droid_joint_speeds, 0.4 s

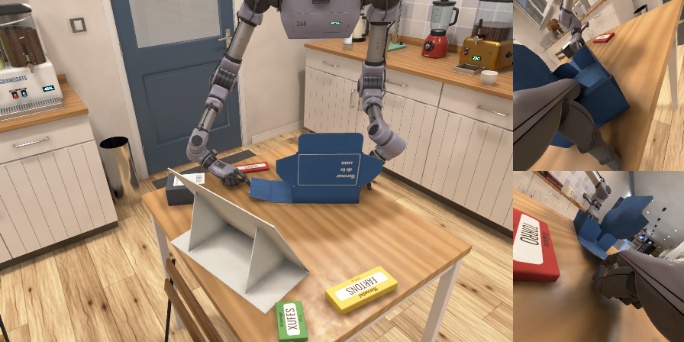R joints -5 27 61 97 -69 -114, 297 -308 -13, 14 36 -92, 35 86 38, 0, tips 33 78 94, 26 110 121, 5 40 64, -11 37 58, -27 36 55. L joints -10 -1 91 39 -81 -93, 300 154 14, 0 -4 -100, -7 100 -4, 96, tips 15 12 123, 26 -105 124, 5 -107 124, -16 -106 122, -40 -102 103. Torso joints 643. Base. Camera 1527 -46 810, -85 -12 -51, -12 99 -4

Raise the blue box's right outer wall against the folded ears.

[0.03, -0.03, 0.15, -0.20, -0.12, 0.09, 1.00, 0.000, 0.000, 0.000, 0.000, 0.000, 0.000, 0.000, 0.000, 0.000, 0.000, 0.000, 0.000, 0.000, 0.000, 0.000, 0.00, 0.00, 0.00, 0.00, 0.00, 0.00, 0.00, 0.000, 0.000, 0.000, 0.000, 0.000, 0.000, 0.000, -0.001, 0.003, 0.000, 0.000, 0.000, 0.000, 0.000, 0.000, 0.000, 0.000, 0.000, 0.000]
